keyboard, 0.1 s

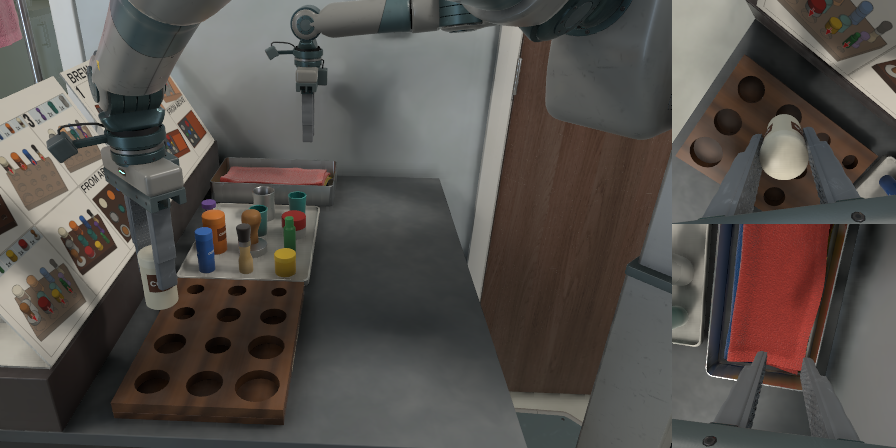R -61 428 1314, 0 100 0, 3 0 100, 39. L -238 407 646, 0 100 1, -69 0 73, 44. Base. Camera 571, 1 46 89, 100 -1 0

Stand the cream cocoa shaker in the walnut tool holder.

L> f8 s15 x5
